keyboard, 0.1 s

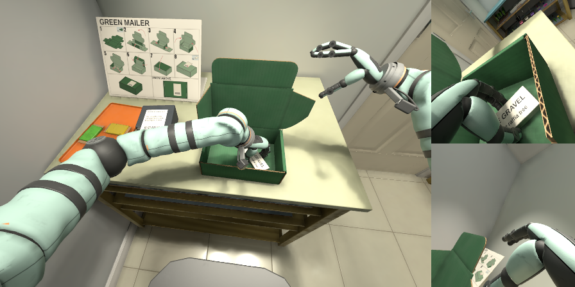R 240 239 386, -85 49 20, -34 -79 51, 81, tips 12 -11 103, 18 86 105, 3 89 105. L 119 488 315, 0 100 0, -91 0 -40, 40, tips 13 -13 104, 18 -65 106, 4 -65 105. Base. Head 7 43. Camera 1327, -2 79 61, 100 2 0

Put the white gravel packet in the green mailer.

L> z4 thumb 0 1 0 index 0 -1 0 middle 0 -1 0
